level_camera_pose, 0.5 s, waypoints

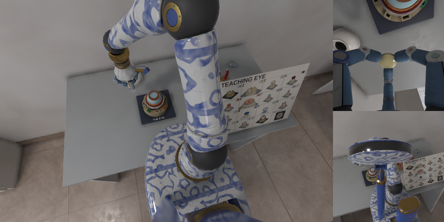R -171 606 430, 0 100 1, -55 0 -84, 25, tips 0 -22 132, 17 9 132, -17 10 131. Base. Head -15 64. Camera 762, 0 90 44, 100 0 0
R457651357500600501445500416025t500500500i500500500m500500500 B500500500 E500500

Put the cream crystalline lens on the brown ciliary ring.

R484655350501600500446500416010t500506497i492496495m508496495
